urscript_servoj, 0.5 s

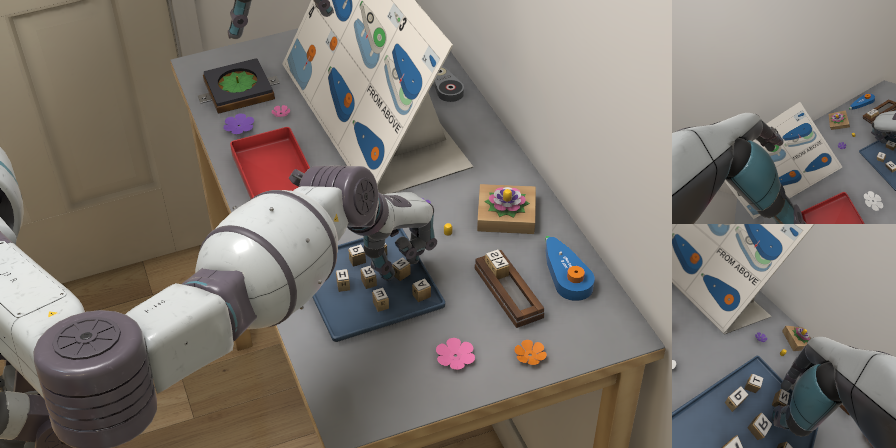R joints -12 107 43 115 79 -46 31, 714 -381 884, 0 0 -100, 97 25 0, 15, tips 21 33 153, 23 83 155, 9 54 92. L joints 153 22 -82 107 83 -97 83, 655 -93 1175, 0 0 -100, -100 0 0, 119, tips 21 14 152, 30 -130 154, 6 -130 154. Torso joints 285. Camera 249 -1469 2117, 23 68 -70, 92 -38 -6
servoj([-0.2072, 1.8707, 0.7435, 2.0119, 1.3768, -0.8046, 0.5497]) # right
rq_move(223) # right
set_thumb([0.021, 0.033, 0.153]) # right
set_index([0.023, 0.083, 0.155]) # right
set_middle([0.009, 0.054, 0.092]) # right
servoj([2.6742, 0.3886, -1.4246, 1.8636, 1.4444, -1.6939, 1.4570]) # left
rq_move(0) # left
set_thumb([0.021, 0.014, 0.152]) # left
set_index([0.030, -0.130, 0.154]) # left
set_middle([0.006, -0.130, 0.154]) # left
set_torso([0.285])

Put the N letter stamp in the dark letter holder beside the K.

rq_move(255) # right
set_thumb([0.021, 0.039, 0.153]) # right
set_index([0.024, 0.073, 0.155]) # right
